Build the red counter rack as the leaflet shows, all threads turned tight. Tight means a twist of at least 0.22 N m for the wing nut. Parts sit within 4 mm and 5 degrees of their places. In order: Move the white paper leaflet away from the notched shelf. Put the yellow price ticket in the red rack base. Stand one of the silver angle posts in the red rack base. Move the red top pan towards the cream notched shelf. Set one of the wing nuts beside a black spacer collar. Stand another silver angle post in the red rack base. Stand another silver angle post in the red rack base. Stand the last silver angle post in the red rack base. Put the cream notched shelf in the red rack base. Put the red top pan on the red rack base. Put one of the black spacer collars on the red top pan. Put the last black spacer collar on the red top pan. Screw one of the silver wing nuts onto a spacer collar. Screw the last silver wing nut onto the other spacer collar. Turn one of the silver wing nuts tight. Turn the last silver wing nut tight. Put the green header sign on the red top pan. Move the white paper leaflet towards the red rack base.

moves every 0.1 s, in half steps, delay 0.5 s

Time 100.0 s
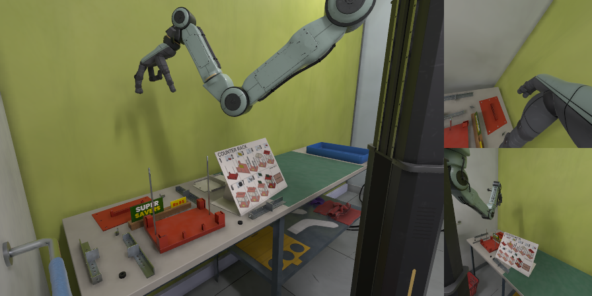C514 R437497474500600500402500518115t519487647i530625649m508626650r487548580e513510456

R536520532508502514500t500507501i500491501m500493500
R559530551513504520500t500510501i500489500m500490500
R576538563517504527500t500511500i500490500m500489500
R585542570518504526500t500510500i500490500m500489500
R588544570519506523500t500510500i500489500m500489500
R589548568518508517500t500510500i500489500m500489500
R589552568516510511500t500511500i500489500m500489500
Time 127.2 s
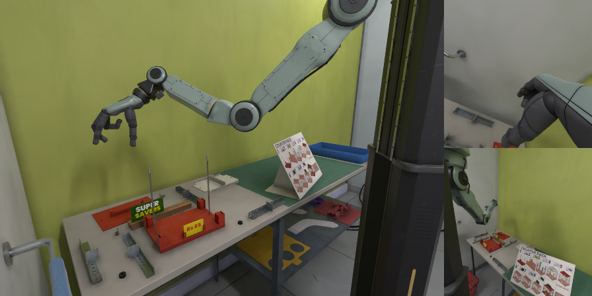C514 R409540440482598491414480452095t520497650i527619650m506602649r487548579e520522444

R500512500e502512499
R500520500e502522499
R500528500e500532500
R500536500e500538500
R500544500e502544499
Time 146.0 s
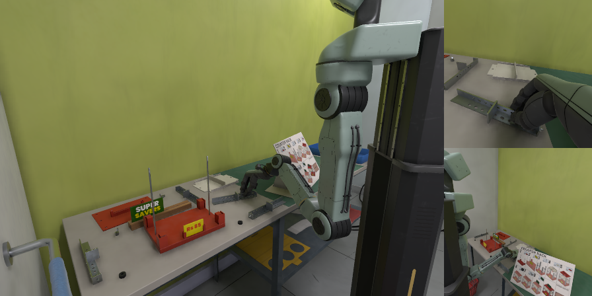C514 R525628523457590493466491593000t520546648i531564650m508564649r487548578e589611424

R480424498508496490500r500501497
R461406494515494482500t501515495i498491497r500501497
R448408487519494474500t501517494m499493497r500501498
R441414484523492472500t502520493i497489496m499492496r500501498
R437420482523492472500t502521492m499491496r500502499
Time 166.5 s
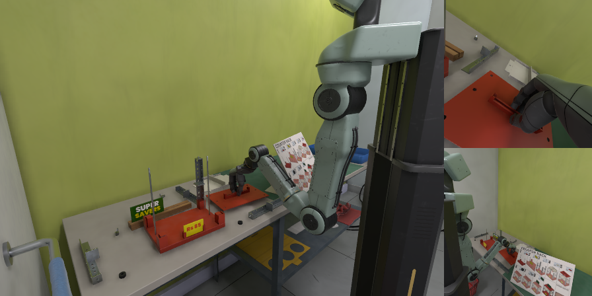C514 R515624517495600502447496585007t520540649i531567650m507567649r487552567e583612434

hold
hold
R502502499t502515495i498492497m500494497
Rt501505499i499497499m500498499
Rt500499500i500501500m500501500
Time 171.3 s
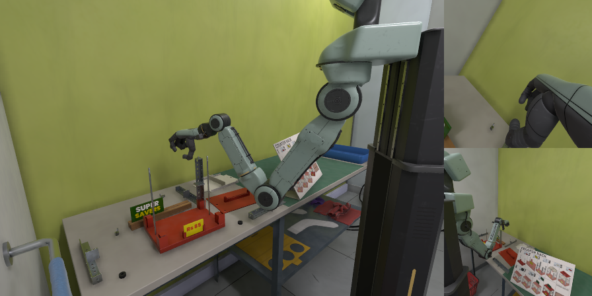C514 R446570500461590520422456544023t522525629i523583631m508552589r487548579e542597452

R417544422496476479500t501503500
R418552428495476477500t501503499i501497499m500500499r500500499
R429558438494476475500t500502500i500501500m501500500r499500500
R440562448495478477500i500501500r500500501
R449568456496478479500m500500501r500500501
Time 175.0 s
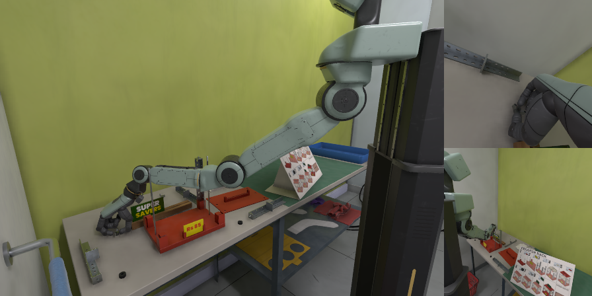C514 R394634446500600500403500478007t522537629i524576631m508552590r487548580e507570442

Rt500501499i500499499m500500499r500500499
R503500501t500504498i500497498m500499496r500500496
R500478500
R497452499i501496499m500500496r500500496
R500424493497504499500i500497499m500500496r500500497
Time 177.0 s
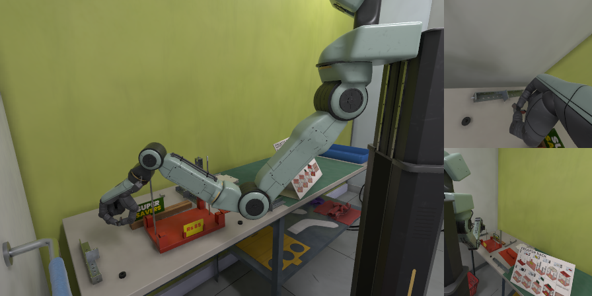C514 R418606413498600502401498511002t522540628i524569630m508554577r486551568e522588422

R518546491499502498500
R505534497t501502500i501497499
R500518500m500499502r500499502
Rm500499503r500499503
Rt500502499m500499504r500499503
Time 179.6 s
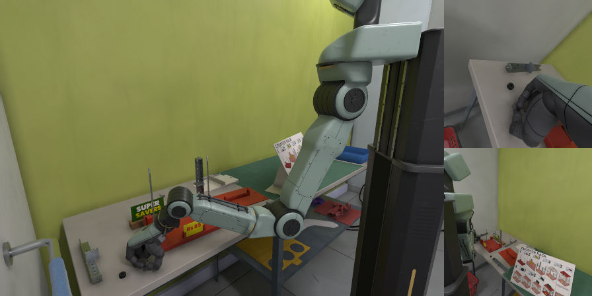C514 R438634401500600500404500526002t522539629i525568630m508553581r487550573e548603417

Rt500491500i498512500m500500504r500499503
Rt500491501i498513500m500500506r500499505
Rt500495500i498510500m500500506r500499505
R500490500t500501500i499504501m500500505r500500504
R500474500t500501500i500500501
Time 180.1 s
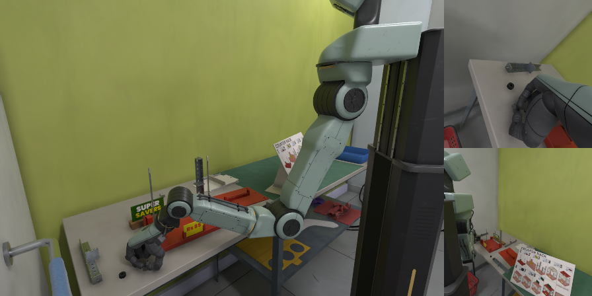C514 R438635401500600500404500526005t522537629i525570630m508553581r487550573e548603417

R497458499501498502500t500503499i500496500m500500499r500500499
R494446499502496503500t501504499i501494499m500500496r500500496
R490446499503494505500t500503500i500498500m500500501r500500501
R487458498504492507500t500500501r500500502
R490474499503492505500t500502500i500498500m500500501r500500501
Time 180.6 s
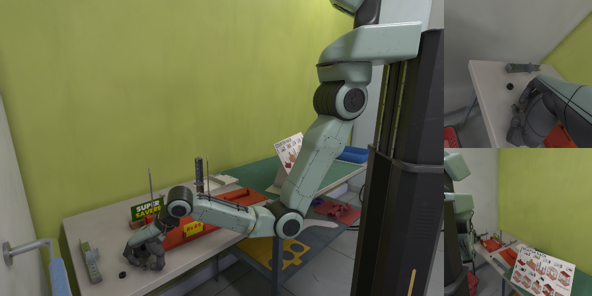C514 R438633401500600500404500526019t522530629i523584630m508553588r487548579e548603417

Rt499500500i500500501m500500501r500500501
Rt500501499i500498499
R500500500t500499500i500501500
hold
Rt500499502i499502502
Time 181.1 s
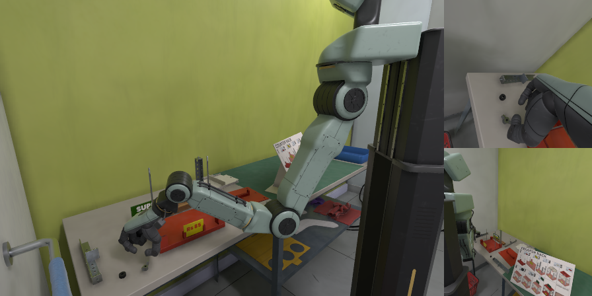C514 R436621401496600502402495521014t522533629i523580630m508552589r487548579e544602416

Rt501492510i498511512
Rt501477519i496528519
Rt499464518i497536516
Rt498467510i499530506
hold
Rt498490498i501507498
Rt498494498
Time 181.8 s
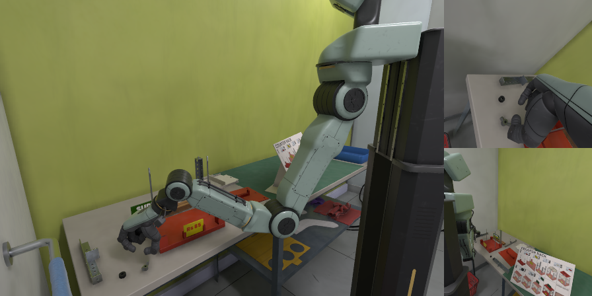C514 R435620401495600502402495520017t522531632i522583634m508552589r487548580e544601416

hold
hold
Rt500499500
hold
hold
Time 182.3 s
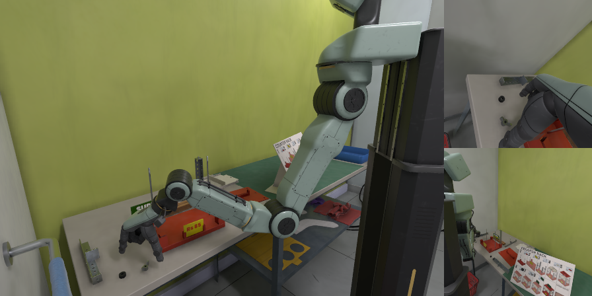C514 R435620401495600502402495520076t521491649i520622650m508552589r487548580e544601416

hold
hold
R487494498506492506500t500503501i500496501
R470488497511482514500t500507501i500493501
R457484496515474521500t500510501i500491501
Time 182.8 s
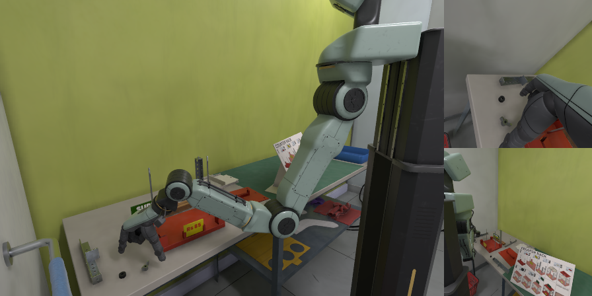C514 R435620401495600502402495520082t520487647i520623649m508552589r487548580e544601416

R450482495519468523500t500510500i500493499
R446482493522466524500t499510500
R446484493525468525500t500510500
R446486493528468523500t500511500i500498499
R447488490533470520500t500511500i499493500
R446490489535472516500t500511500i499490500
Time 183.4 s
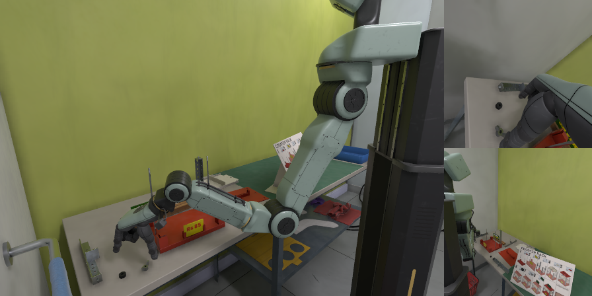C514 R429617401485599509401485507069t520494649i520612652m508552589r487548580e544601416

R448492487536474513500t500510500i500489500
R449498489540476511500t500510500i500489500
R450506491540480511500t500509500i500489500
R456524497533484508500t500509500i500489500
R464540503524488504500t500509500i501489500
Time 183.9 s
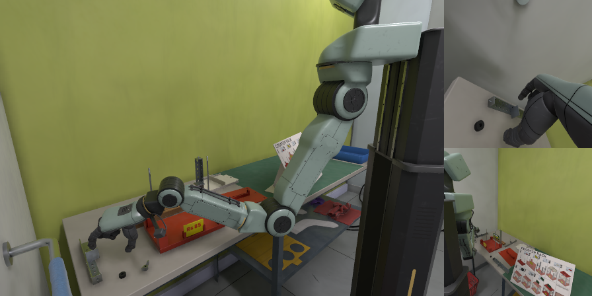C514 R413613399461589525410469471050t520510649i520606650m508552589r487548580e540600416

R476540507511494503500t500505500i500496500
R490530506t500502499i500495499m500500499r500500499
R498518504t500499500i500498500m499500500r500500501
R499508503t500503500i500495500m500500501r500500501
Rm500500501
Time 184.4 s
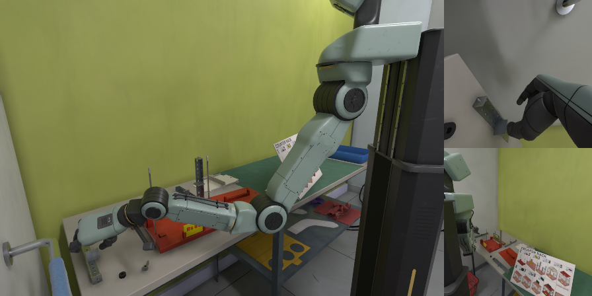C514 R399613398447572544421476444027t519525649i519589650m508552589r487548580e533595413

Rt500502500i500498500r500500499
Rt500505499i501494499m500500498r500500497
Rt500501500i500499500m500501500r500500499
R500502500t500504499i500496499m500500499
R497512502t500501500i500499500m500500501r500500502
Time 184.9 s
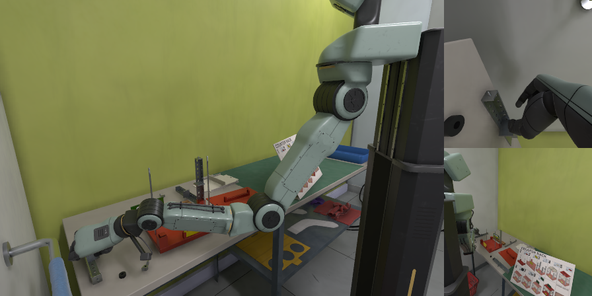C514 R395620399445569546423478441018t519530649i520582650m508552589r487548580e532594414

R493524504t500503500i500496500r500500501
R491528505
R493526504t500503501i501497501
R495520503t500503500i501496500
R498512504t500504500i501495500
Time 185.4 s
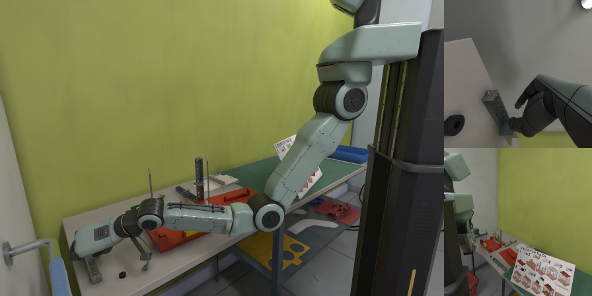C514 R395620399445569546423478441011t520534648i521577650m508553589r487548579e532594414

Rt499505500i500494500
Rt500504500
Rt500504500i500495500
Rt500505500i501495500
hold
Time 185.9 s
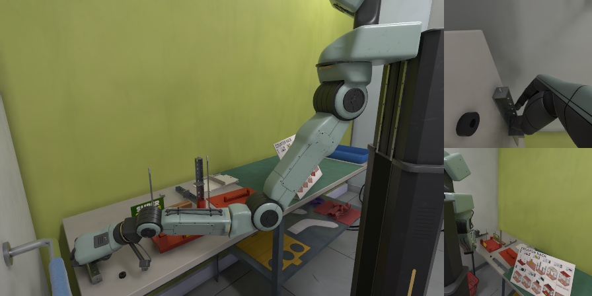C514 R393627400445569546423478441005t520538649i522572650m508552589r487548580e531593414

Rt500505500
Rt501503498i501494498
Rt501507497i501490497m500500497r500500497
R500498500t501511496i502487495m500500496r500500496
R502476499
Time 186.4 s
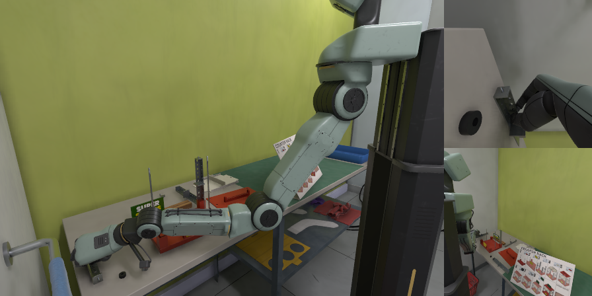C514 R393628401445569546423478441000t520545649i522565651m508552589r487548580e530593414

R503448501498502501500t501512496i502489496m500500496r500500496
R505418511487510501500m500500496
R510400527471518502500m500500496r500500497
R514392543457528503500i502488496m500500496r500501497
R520392556448536504500
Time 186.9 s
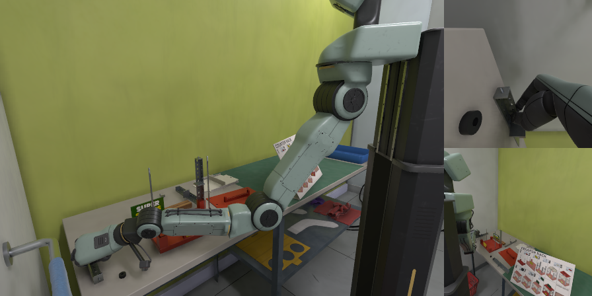C514 R393628401445569546423478441000t520545648i522562650m508552587r487548577e531593414

R525396560444540504500m500500496r500501497
R526404561444542504500
R528412565444542504500m500501497r500501497
R529418567445542503500
R533426569445542503500
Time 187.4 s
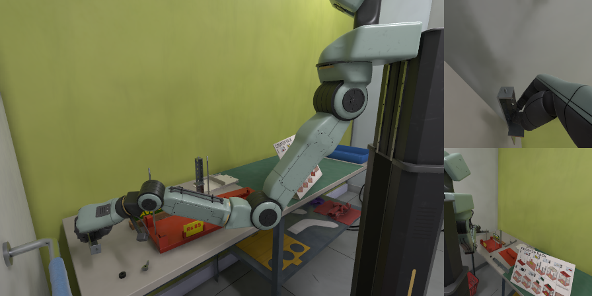C514 R396606406449577538416466457000t520546648i523563650m508552581r487549572e530593416

R535434572444542504500t502512497m500501499r500501499
R536446574444542504500
R538456577445544503500
R543470577445544503500
R547482577445542503500
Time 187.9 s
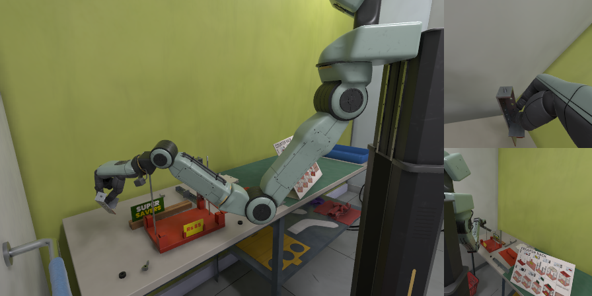C514 R403581421455589510412454513000t520546648i523563650m508553576r487550568e527592422

R551502572447540502500
R552520562450538503500
R544540548462532502500
R533552534473524502500
R518548517486514499500
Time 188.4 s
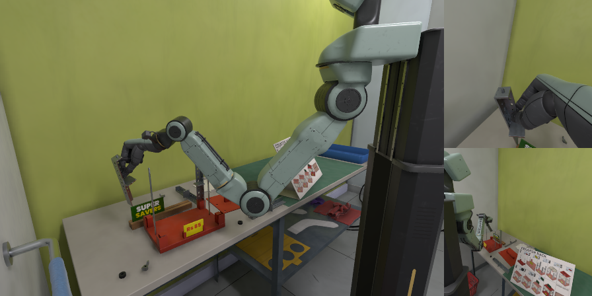C514 R414567440450584482430473566000t520546649i523563651m508554575r487551567e526591431

R505534504
R500518500500500500500
R500508500
hold
hold
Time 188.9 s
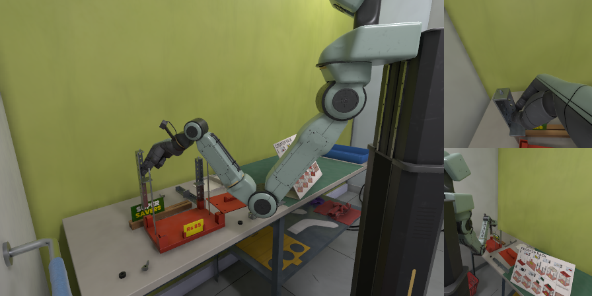C514 R426573454439572467455503589000t520546649i523563651m508554575r487551567e535597437

hold
R500502500499502498500
R500504500498504497500
R500504500496504498500
R500502500496504498500
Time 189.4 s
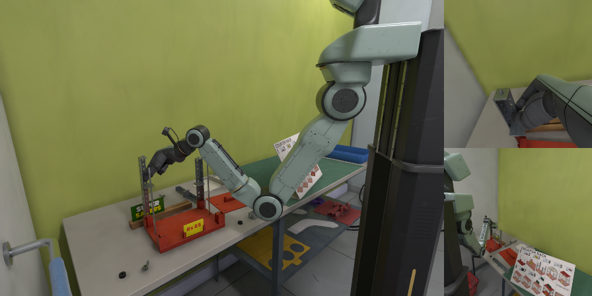C514 R426578455438571466457505590000t519546649i523563651m508554575r487551567e538599436

R501506502
R501508502
R500510500
R500510500
R500510500
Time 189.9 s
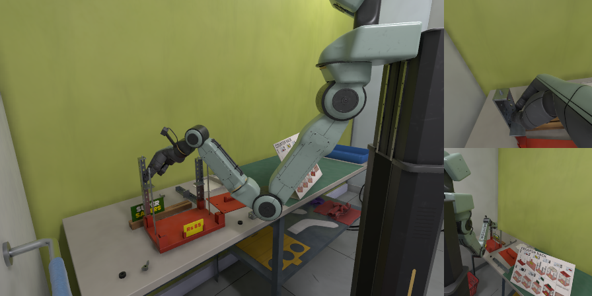C514 R426579455439572467459507591000t519546649i523563651m508554575r487551567e538598436

R500508500t503512496
R502510499
R502510499
R500510500
R500510500
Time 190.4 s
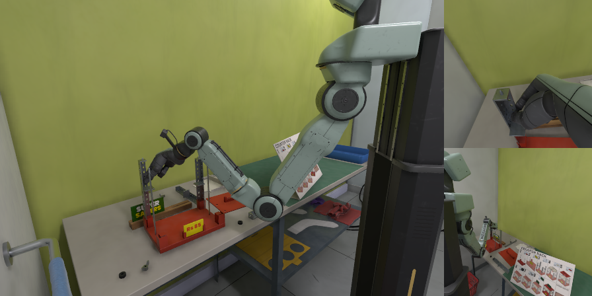C514 R426581455439572467460508591000t519546649i523563651m508554575r487551567e539599436

R500510500
R500510500
R500510500
R501508502
R501508502
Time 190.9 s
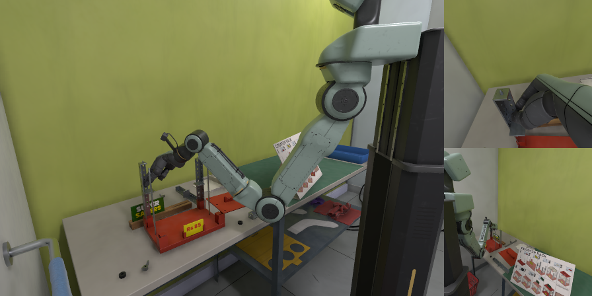C514 R426584455439572467460508591000t520547649i523563651m508554575r487551567e540600436

R502510499
R502510499
R500510500
R500510500
R500508500
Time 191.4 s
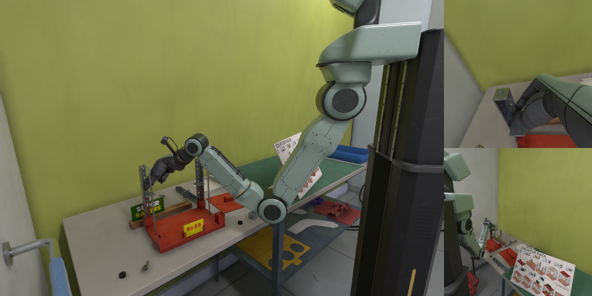C514 R426587455439572467460508591000t520547649i523563651m508554575r487551567e542601435

R500504500
hold
hold
R500504500t502506498i501494498
Rt499500500i499500500
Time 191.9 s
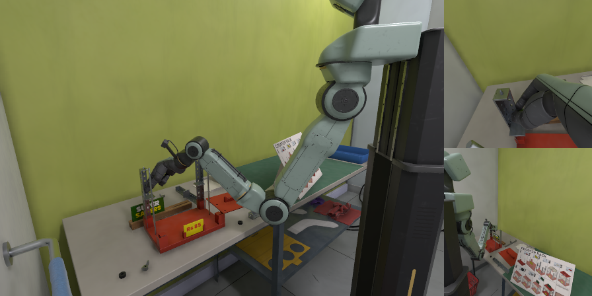C514 R426590455439572467460508591000t520547649i523563651m508554575r487551567e544602435

Rt500499500i500501500
R500502500
R500500500t500499500i500501500
R500496500
R509486504t500496499i499509500m500500501r500500501
R520478509t500492499i498514499m500499506r500498506
R524472513t500489499i498517498m500499507
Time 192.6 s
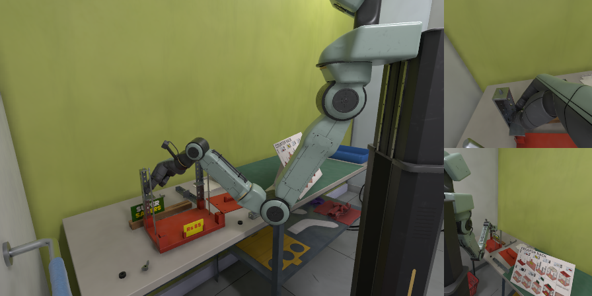C514 R426591455439572467460508591000t520545649i522564651m508554575r487551567e544602435

R527470517502498499500i499511499m500497506r500499506
R528464527511494498500t500497500m500500505r500499506
R526462535520490497500i500500501m500502504r500499506
R524466535522488498500m500502504
R519474528518488498500m500500503
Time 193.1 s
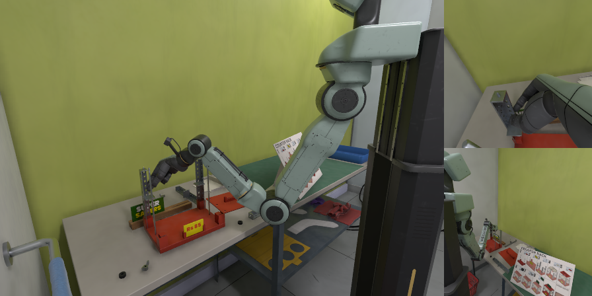C514 R429588457439572467460508591005t520538648i522572650m508554579r487550571e544602436

R509486515509494499500m500500502r500500501
Rm500499502
hold
hold
Rm500500501
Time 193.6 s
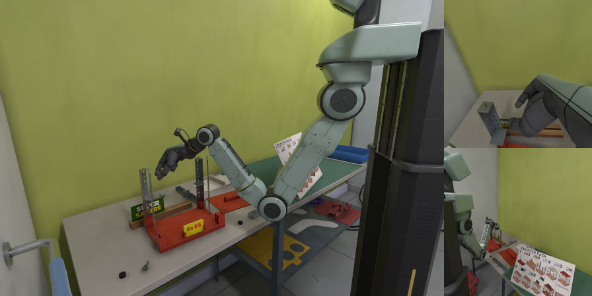C514 R436578465442577472453496588014t520533648i521580650m508554587r487548579e544601439

Rt500499501i499502501
Rt499489502i500512502m499501513
Rt499474503i501527502m498512537
Rt500463500i505535500m497542555
Rt501469498i509532497m500562545
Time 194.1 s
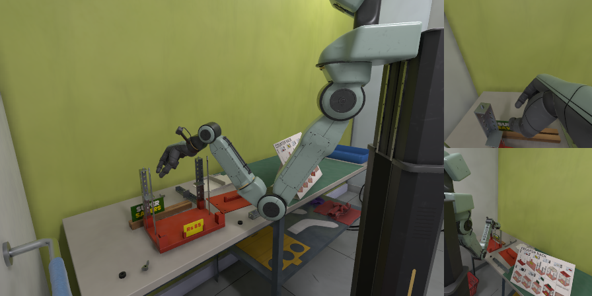C514 R437577466443578473452495587013t520533648i521579650m508553589r487548580e543601440

Rt501478496i507519496m502553521
Ri506509498m502531503
Rm501517500
hold
Ri500501500
hold
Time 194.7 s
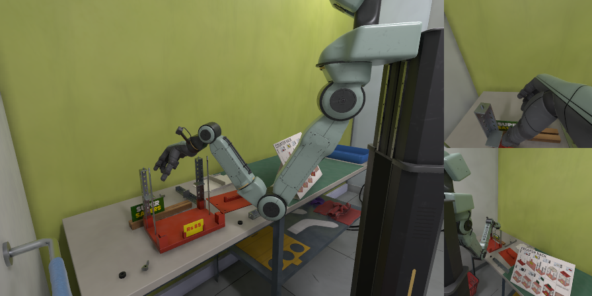C514 R437577466443578473452495587086t519498650i525617651m506590646r487548580e543601440

hold
hold
R501498513511492498500t500507501i500498500m500497500
R502496529522484498500t500511501i500495500m500493500
R502496548533476496500t500513501i500493500m500490500
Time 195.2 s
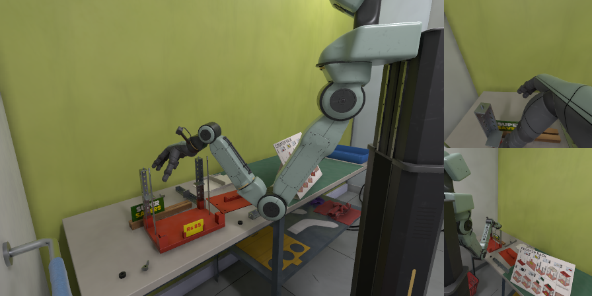C514 R437577466443578473452495587115t520487648i531626649m508626650r487548580e543601440

R500494561544468494500t500511500i501494499m500490500
R501494567549464496500t500511500m500490500
R502496569551462495500t500511500i500495499m500489500
R503500571548462494500t500511500i500492500m500489500
R505504572545462493500t500511500i500490500m500489500
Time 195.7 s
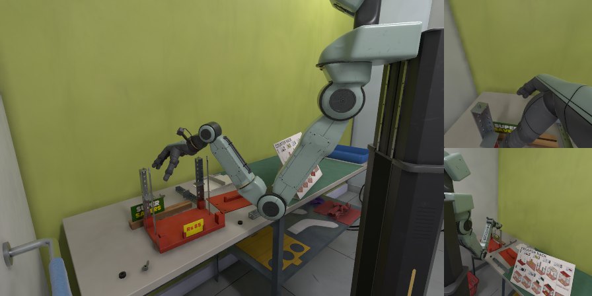C514 R437577469445580477447488584108t520494649i530618651m508623650r487548580e544601441

R506510574542460493500t500510500i500490500m501489500
R506516574539456490500t500509500i500490500m501489500
R507528573534454486500t500508500i500490500m500489500
R510540574527450483500t500508500i500489500m500489500
R512546573519450481500t500508500i500489500m500489500
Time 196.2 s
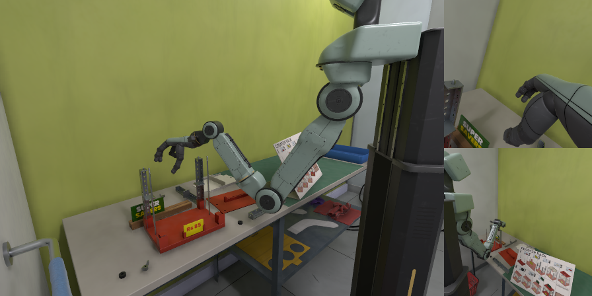C514 R438577488455589498422461548077t520511649i531609650m508606650r487548580e544599451

R511548564512454481500t500508500i500489500m500494500
R510548555507458481500t500503500i500494500m500494500
R510546548503462482500t500503500i500494500
R512542539498468482500t500501499i500497499m500498499
R512540535497472483500t499500500m500499500
